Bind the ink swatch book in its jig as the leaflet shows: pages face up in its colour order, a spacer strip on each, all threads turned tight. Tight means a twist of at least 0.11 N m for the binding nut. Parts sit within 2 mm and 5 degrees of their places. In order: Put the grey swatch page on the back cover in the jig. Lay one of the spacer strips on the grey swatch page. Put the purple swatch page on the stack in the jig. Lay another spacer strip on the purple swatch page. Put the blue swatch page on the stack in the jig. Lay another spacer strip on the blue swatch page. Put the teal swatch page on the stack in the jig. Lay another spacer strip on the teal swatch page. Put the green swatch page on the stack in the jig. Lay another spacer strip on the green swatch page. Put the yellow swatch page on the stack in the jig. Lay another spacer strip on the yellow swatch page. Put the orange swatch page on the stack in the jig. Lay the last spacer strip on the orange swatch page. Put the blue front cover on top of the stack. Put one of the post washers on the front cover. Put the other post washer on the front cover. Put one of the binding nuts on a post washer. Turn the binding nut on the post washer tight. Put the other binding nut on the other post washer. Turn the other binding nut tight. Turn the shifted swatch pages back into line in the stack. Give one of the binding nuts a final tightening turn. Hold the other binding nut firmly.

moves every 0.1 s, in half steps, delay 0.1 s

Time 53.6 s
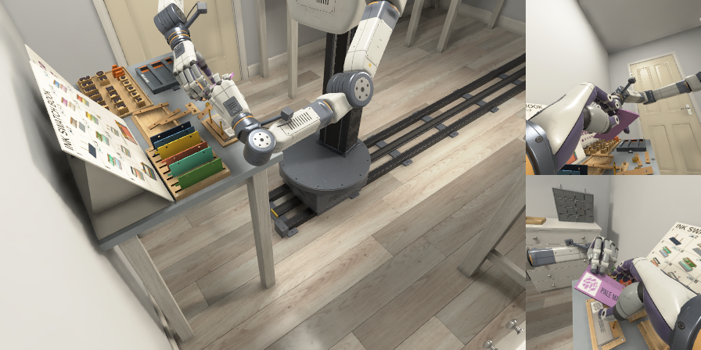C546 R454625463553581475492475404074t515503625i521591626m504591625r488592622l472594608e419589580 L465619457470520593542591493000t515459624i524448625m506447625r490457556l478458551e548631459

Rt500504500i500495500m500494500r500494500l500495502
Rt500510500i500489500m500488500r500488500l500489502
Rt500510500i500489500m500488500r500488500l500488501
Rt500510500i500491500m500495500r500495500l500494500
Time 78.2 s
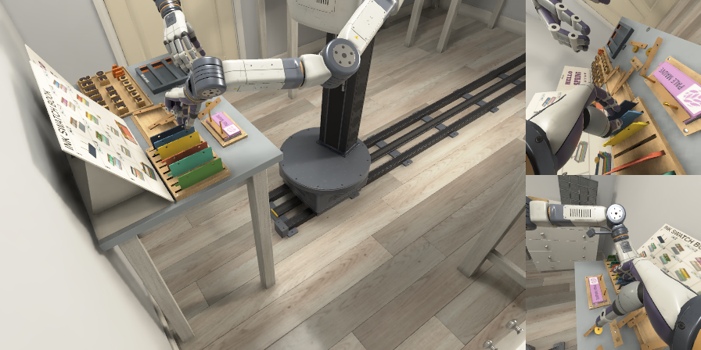C546 R444616487542589483498483402087t515495624i521595627m504598625r487597622l472595607e417580600 L435642445469595491555510417012t515467624i523440626m506440626r491460566l479461559e535609454

Rm500496500r500496500l500499500 L501526502
Rt500495499m500499500 L503516501
Rt500499500i500496500m500496500 L500506500
Rt500497499i500499500m500499500 L499500498
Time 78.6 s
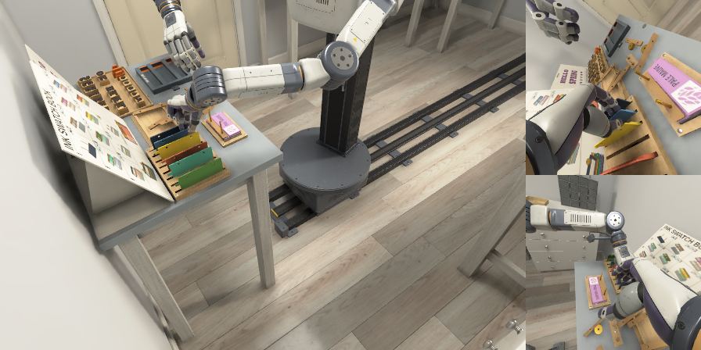C546 R444616487542589483498483402078t515499625i521591625m504593625r488592622l472593607e417580600 L435647445470595491555510417012t515467624i523440626m506440626r491460566l479461559e535610455

Rt500506500i500498500m500499500
Rt500510500i500496500m500498500
Rt500500499i500501500m500500501 Lt500495500i500506500m500505500
Rt500501500i500500501m500499500
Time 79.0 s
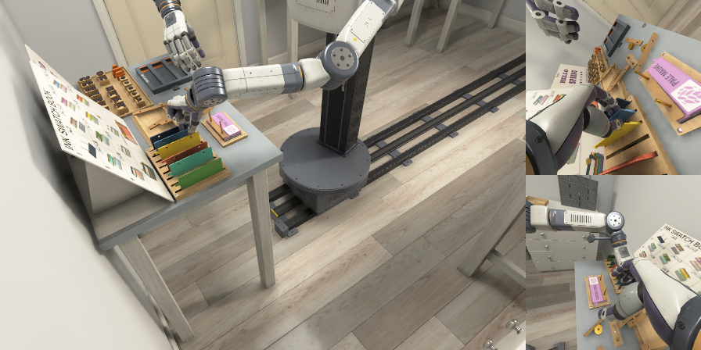C546 R444616487542589483498483402068t515506625i521587625m504590625r488592622l472593607e417580600 L435647445470595491555510417012t515467624i523440626m506440626r491460566l479461559e535610455

Rt500496499i500504500m500501500l501499501 Li500507499m500506499
Lt500496500i500506499m500506499
Rl501498501 Lt500496500i500504500m500505500
Rl500501500 Lt500499500i500501500m500500499
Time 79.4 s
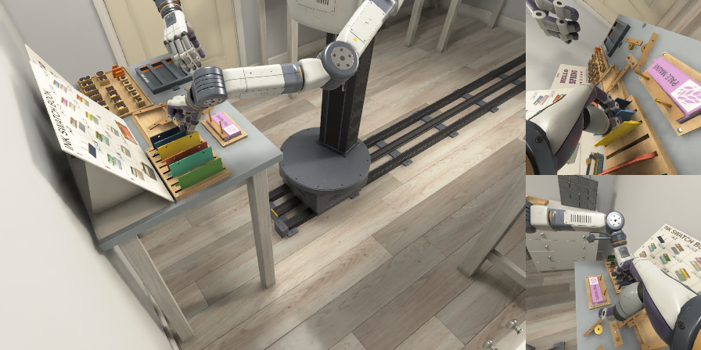C546 R444616487542589483498483402073t515503624i521591626m504591625r488592622l473593608e417580600 L435647445470595491555510417000t515462625i524448626m506447625r491460566l479461559e535610455

Lt500493497i499503498m500502498r500500499l500500499
Lt501487495i498505497m500505497r500500497l501500497
Lt501485494i498506497m500506497
L501494502i498507497m499507497r500500497l501499497
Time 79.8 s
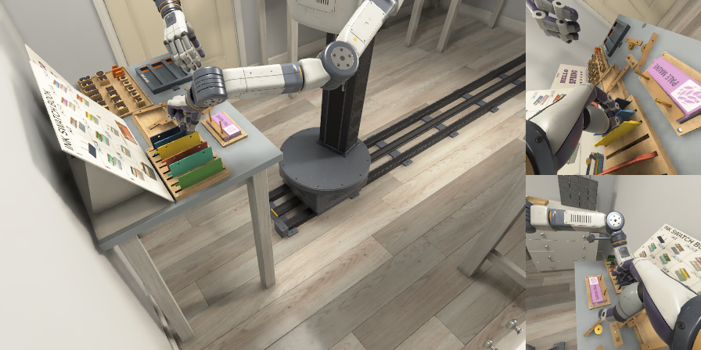C546 R444616487542589483498483402074t515502624i521591626m504591625r488592622l473592608e417580600 L435647445470595491555510417000t515460624i523448625m507447625r491460564l479461557e535610455

L500468500r499500497l500500498e505482491
L500440500t502487495l500500498
L499424498r500500497l500500498
L503424501503500501500
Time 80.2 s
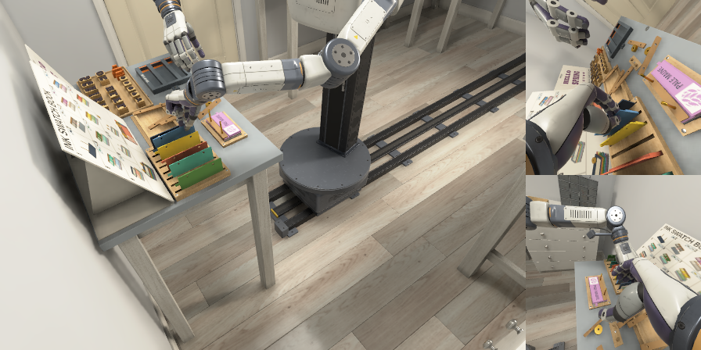C546 R444616487542589483498483402074t515502624i521591626m504591625r488592622l473592608e417580600 L435639445470595491555510417000t515460624i523448625m506448625r490460561l479461555e535606453

L512430503516502501500r500499497l500499498
L526442504534504502500
L535462504549506502500
L540480506556506503500r500499498l500499499
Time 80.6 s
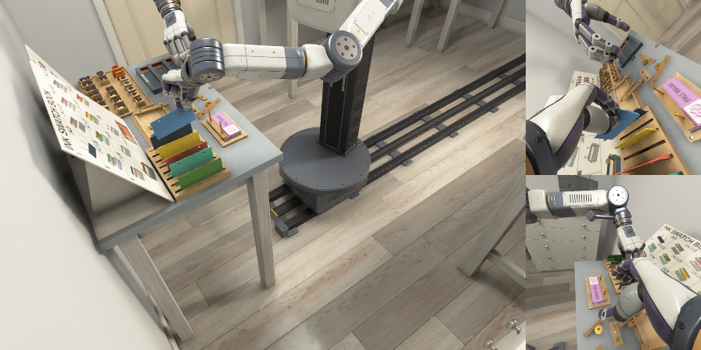C546 R444616487542589483498483402074t515502624i521591626m504591625r488592622l473592608e417580600 L438625446468595506553523419000t515460624i523448625m506448625r490459558l479460552e536603451

L543492507558506502500
L544496509558506502500
L542496510558506502500r499499499l500499499
R502500495 L544496509561506503500
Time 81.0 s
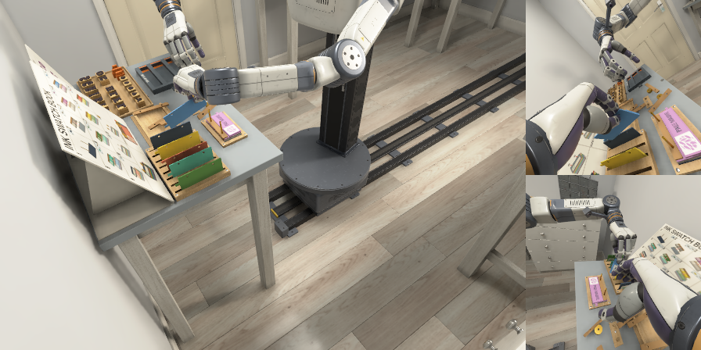C546 R444616487542589483498483402074t515502624i521591626m504591625r488592622l473592608e417580600 L447623450467583545549555433000t515460624i523448625m506448625r490458556l478459551e539610452

R508498459501500497500 L542496510560506501500
R515498421499498494500 L543498511558506502500e520546511
R522496398499498492500 L543500511558506502500e524552513
R520498403499500494500 L542500510559506504500e526558519
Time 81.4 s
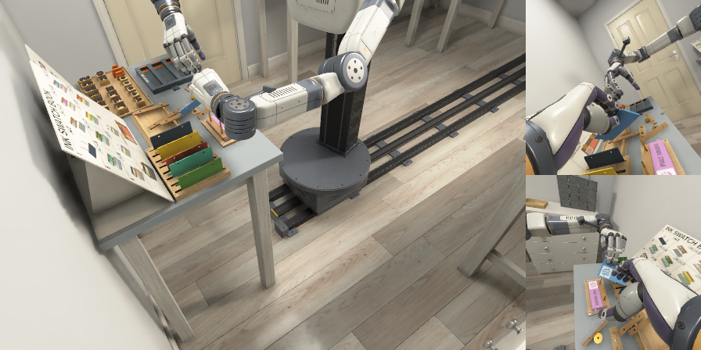C546 R446616476544588484498483402074t515502624i521591626m504591625r488592622l473592608e418581587 L456621453468557575545579459000t515460624i523448625m506448625r489458556l478458551e543620454

R514496439 L542500514561506503500e524564529
R503498479499500498500 L538498516556506503500e526564532
L525498513536504501500
R499500503
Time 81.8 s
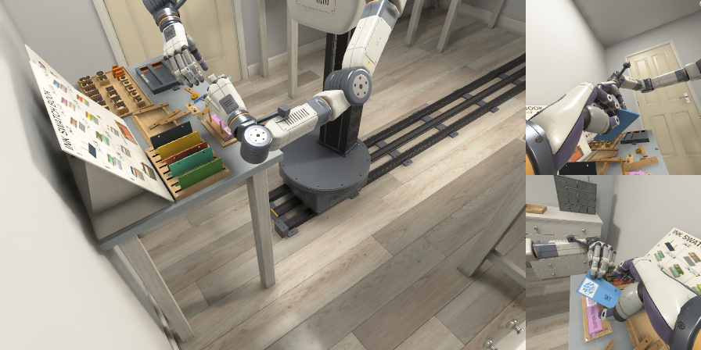C546 R449615466547587484498483402074t515502624i521591625m504591625r488592622l473592608e419581579 L464619456470522593542590492000t515460624i523448625m506448625r489458556l478458551e548632459

hold
hold
hold
hold
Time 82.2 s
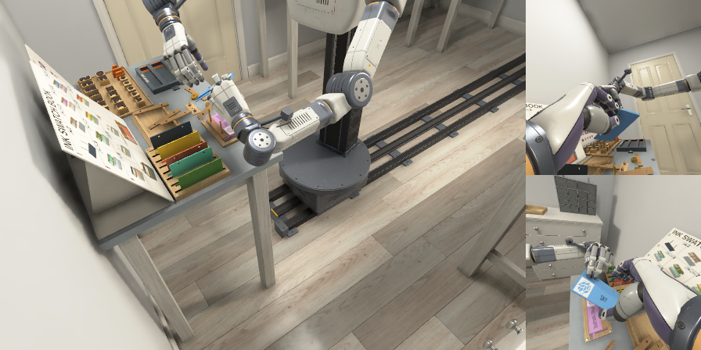C546 R449615466547587483498483402074t515502624i521591625m504591625r487592622l473592608e419581579 L464619456470520593542590494000t515460624i523448625m506448625r489458556l478458551e548632460

R505518498494504492500 L500500500
R513538494488506483500
R516546493490504483500
R516536493493502490500
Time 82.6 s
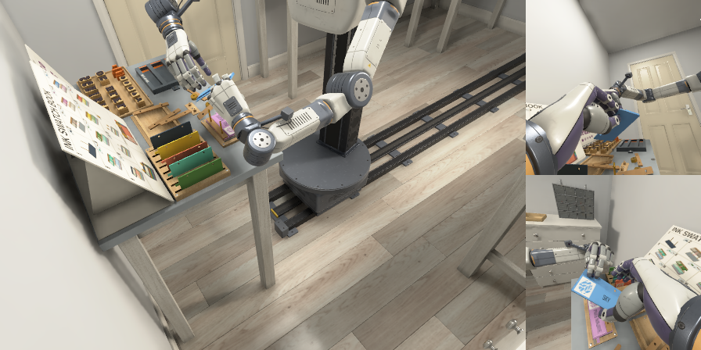C546 R451621465553582478493478403074t515502624i521591625m504591625r487592622l473592608e419588581 L464619456471520593542590494000t515460624i523448625m506448625r489458556l478458551e548632460

R517528490e502510495
R519524494
R511512495
R502506499
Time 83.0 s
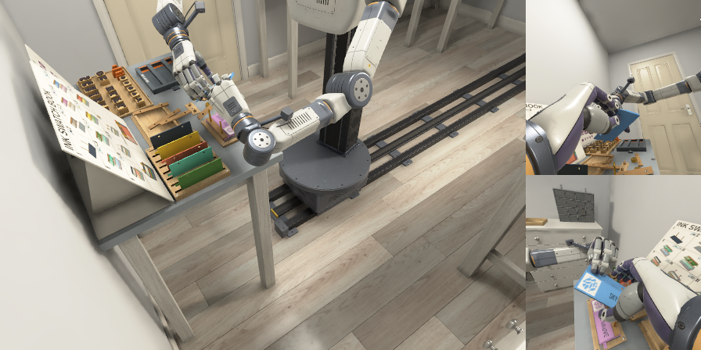C546 R454625463554581476493476403074t515502624i521591625m504591625r487592622l473592608e419589580 L465619456471520593542590494000t515460624i523448625m506448625r489458556l478458551e548632460

hold
hold
Rt500507500i500495500m500494500r500495500l500494501
Rt500513500i500489500m500488500r500489500l500488501
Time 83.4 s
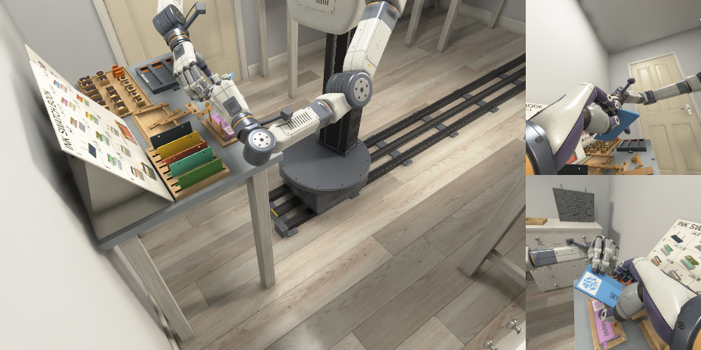C546 R454626463554581476493477403071t515504624i521590625m504590625r488591622l473590609e419590580 L464619456471520593542590493000t515460624i523448625m506448625r489458556l478458551e548632460

Rt500513500i500489500m500488500r500489500l500489500
Rt500501500i500500499m500500499r500494500l500497499
Rt500504500i500500499m500500499r500497500l499501499
Rt500505500i500499500r500500499 Lt501487495r500499500
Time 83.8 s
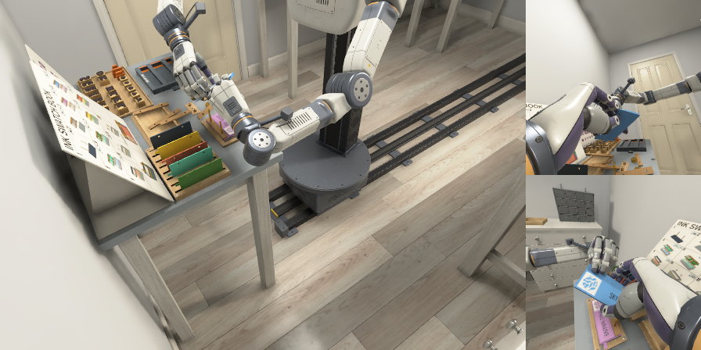C546 R454625463554581476493477403057t515511624i521583625m504583625r488581622l473581609e419590580 L464619456471520593542590493000t515460624i523448625m506448625r489458556l478458551e548632460

Rt500506500r500499500l500499500
Rt500506499i500497500m500498500l500498500
Ri500497500m500497500r500499500
hold
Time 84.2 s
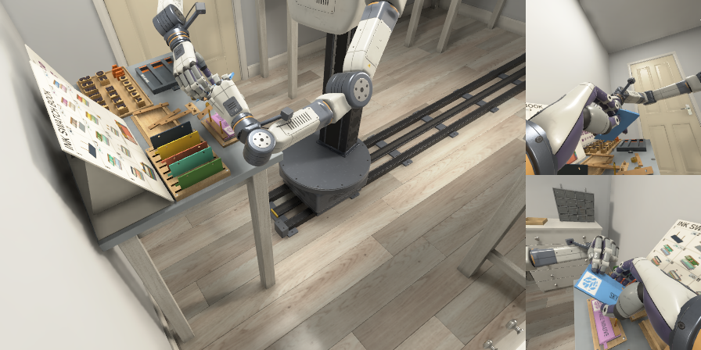C546 R454625463554581476493476403055t515512624i521582625m504582625r487582622l472579609e419590580 L464619456471520593542590494000t515460624i523448625m506448625r490457556l478458551e548632459

Rt500506500
Rm500498500
hold
R502500499
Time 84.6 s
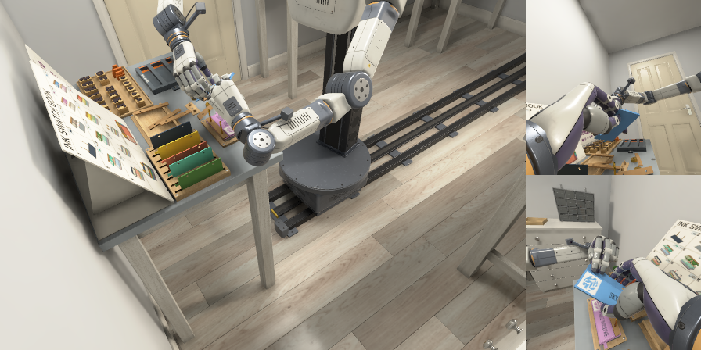C546 R454625463554581476493476403055t515512624i521582625m504582625r487582622l472579609e419590580 L464619456471520593542590494000t515460624i523448625m506448625r490457556l478458551e548632460

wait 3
Lt500494498i499504499m500503498
Lt499500500i500501500m500501500
Lt500502500i500498500m500498500
Lt500504500i500496500m500496500
